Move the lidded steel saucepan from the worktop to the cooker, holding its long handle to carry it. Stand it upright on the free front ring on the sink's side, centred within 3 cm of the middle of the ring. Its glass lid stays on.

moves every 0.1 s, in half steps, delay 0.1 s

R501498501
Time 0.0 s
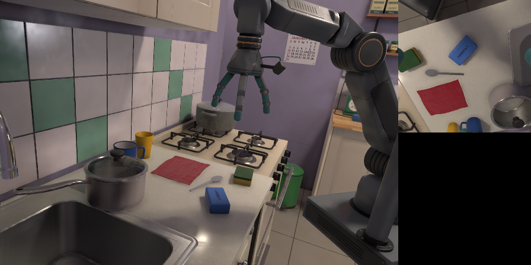C517 R531535426500600500406500467142t500418647i571541647m429541647e606492440

R497498500500502503500
R490500499500504506500
R476502494501508514500
R459506489499512521500
R437510482495522531500
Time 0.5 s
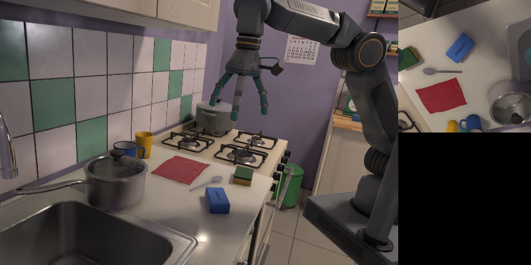C517 R528536426496600500405497469142t500418647i571541647m429541647e606492440

R419512479490530540500
R406514475485538546500
R400514475476542549500
R399516474471544549500
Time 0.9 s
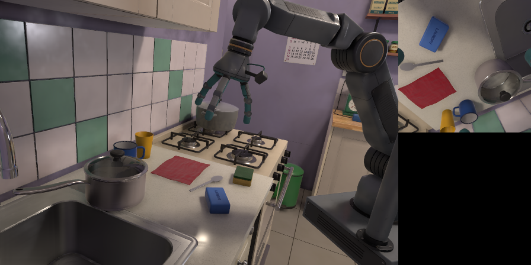C517 R515538422476597498404476486142t500418647i571541647m429541647e606492439

R401516474465546547500
R403516475462546544500
R407516476458546540500
R409516478455546537500
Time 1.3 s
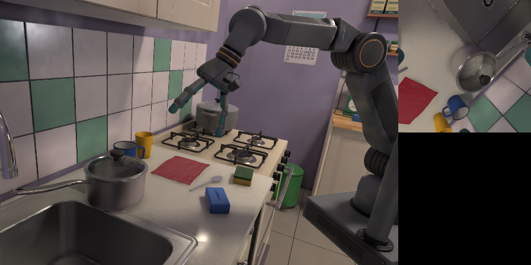C517 R498541417452587491413454515142t500418647i571541647m429541647e606493439

R411516478450544536500
R413516479449544534500
R414518480447542533500
R417518480446540532500
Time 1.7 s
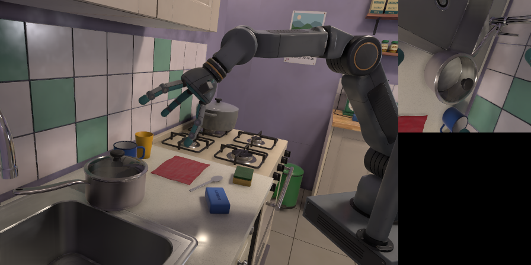C517 R483543413434573484430447548142t500418647i571541647m429541647e603495439

R417520480444538530500
R419520482443536532500
R420522480442536530500
R420522480440534532500
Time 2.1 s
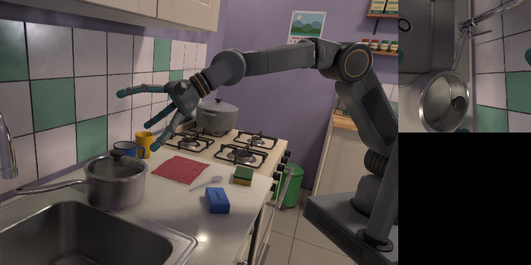C517 R469546410419555480451456576142t500418647i571541647m429541647e598499438

R421522479440532532500
R423524480440528532500
R426526480440526532500
R433524481443522532500
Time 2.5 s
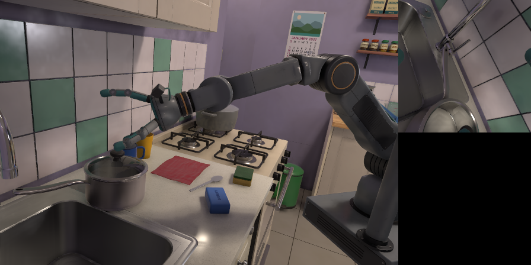C517 R456549406408535480472478593142t500418647i571541647m429541647e590507435

R440522482450518530500
R454516488461512527500
R469512493474508519500
R481506496483504512500
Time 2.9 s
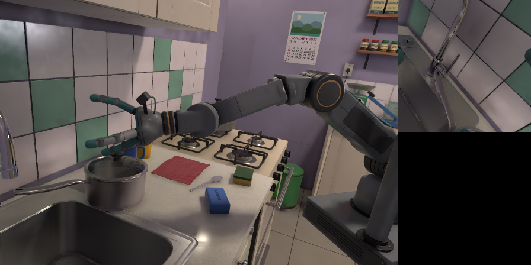C517 R446553404403515483483501599142t500418647i571541647m429541647e582519432

hold
hold
hold
hold
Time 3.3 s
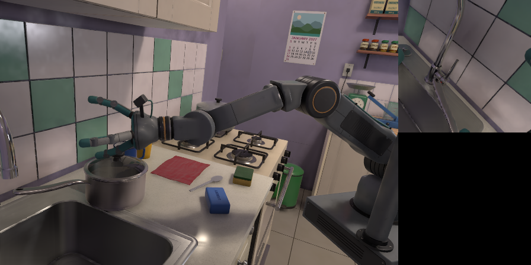C517 R444553403402511483484505599142t500418647i571541647m429541647e580523431

hold
hold
R503496503
hold
hold
R503496503
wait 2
Rm492505495
Rm486508492
Rm486508491
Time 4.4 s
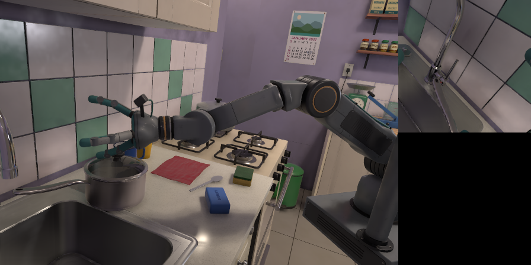C517 R445553403402511483484505599142t500418647i571541647m425543644e580523431

Rm489506492
hold
hold
hold
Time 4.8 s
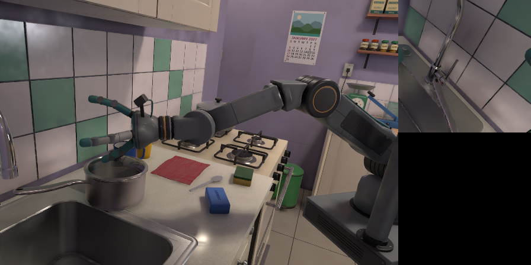C517 R445553403402511483484505599142t500418647i571541647m412551635e580523431

hold
hold
Rm491505492
hold
Rm493504493
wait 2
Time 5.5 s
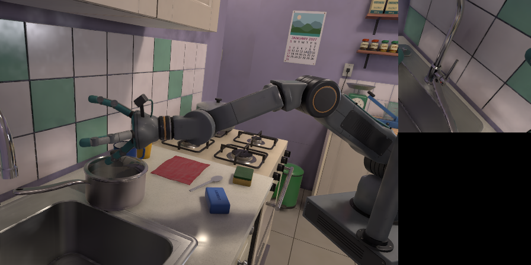C517 R445553403402511483484505599142t500418647i571541647m403555628e580523431

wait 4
R494500503497500503500
R487502505495498509500
R470506505488496516500
R456510509482492522500
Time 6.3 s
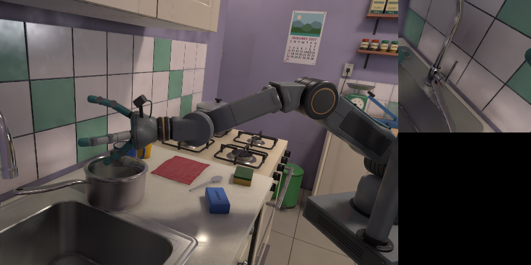C517 R443553403402508483483506598142t500418647i571541647m404555628e579524431

R445514509480490528500
R444518511478488529500
R449524507480488528500
R459526506484490523500
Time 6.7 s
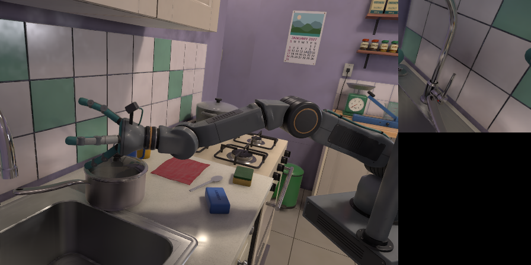C517 R435555404403493478477514596142t500418647i571541647m404555628e572538433

R473530505489494517500
R483528503
R493526502
R497522500
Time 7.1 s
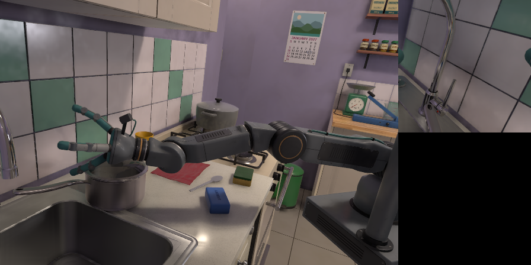C517 R430560405405483475472518594142t500418647i571541647m404555628e567557434

R500516497501500499500
R503510491504502496500
R505508483508506494500
R509506476510508493500
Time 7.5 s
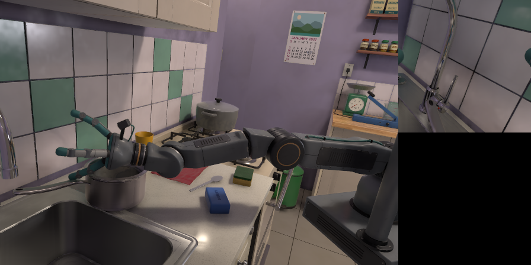C517 R429563404404484475473517595142t500418647i571541647m404556628e566562434

R512508467512510490500m496501497
R516508463514512488500
R520508458515514487500m493499494
R524510454515514484500m491497494
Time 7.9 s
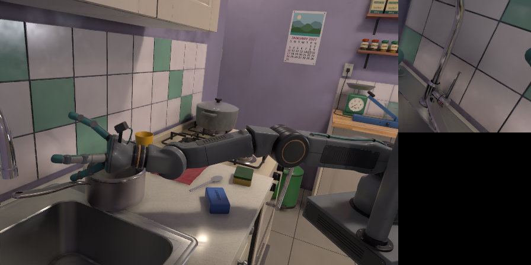C517 R430564400403489480479510597142t500418647i571541647m407557630e567559430

R528510455514514483500m492494496
R531510458514512483500
R533506465515512484500m501500500
R534504469515510484500m502504500
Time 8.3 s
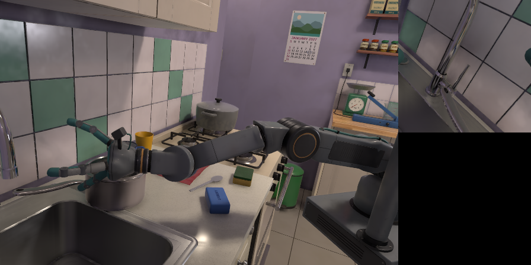C517 R434566392401499486486503599142t500418647i571541647m399551627e570552424

R533504473514510485500m502505500
R532504478512508487500
R528504485510506490500
R524502489508506491500m500501499
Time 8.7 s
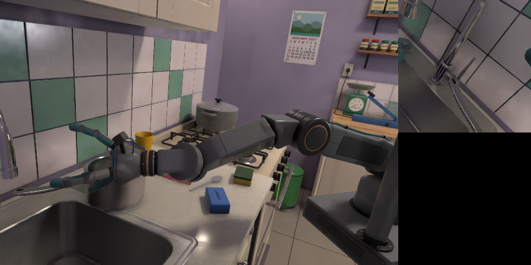C517 R439567388401508492491496600142t500418647i571541647m401556626e573545420

R518502495m499501498
R514500497504504496500m498502497
Rm496503495
hold
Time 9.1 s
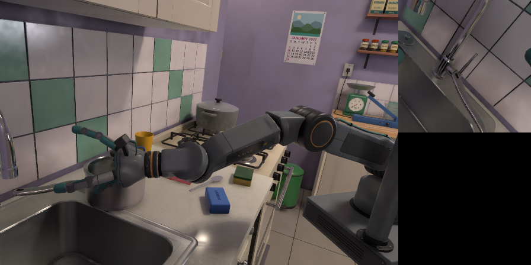C517 R441568387401511494494494600142t500418647i571541647m403556628e575541418

Rm497501497
Rm499500499
hold
Rm501500501
R501500501501498501500m529483522
R503506500506496503500
